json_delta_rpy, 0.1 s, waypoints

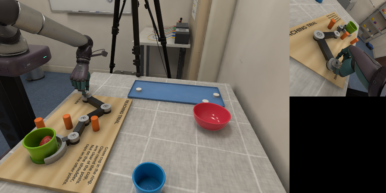R 437 -42 67, -1 0 -100, 9 -100 0, 20, tips 12 23 125, 18 71 125, 6 45 70, -10 41 63, -21 40 56. Base. Camera 844 -728 498, -14 84 -52, 98 17 1

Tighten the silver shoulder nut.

{"arm": {"position": {"x": -0.3, "y": -0.4, "z": 0.5}, "grip": 0.11, "thumb": {"thumb_x": -16.0, "thumb_y": 7.0, "thumb_z": 0.0}, "index": {"index_x": 14.0, "index_y": -7.0, "index_z": 0.0}, "middle": {"middle_x": 0.0, "middle_y": 0.0, "middle_z": -0.8}, "ring": {"ring_x": 0.0, "ring_y": 0.0, "ring_z": 0.1}, "little": {"little_x": 0.3, "little_y": 0.0, "little_z": 0.0}}, "base": {"forward": 0.5, "left": -0.1, "turn_left": 0.0}}
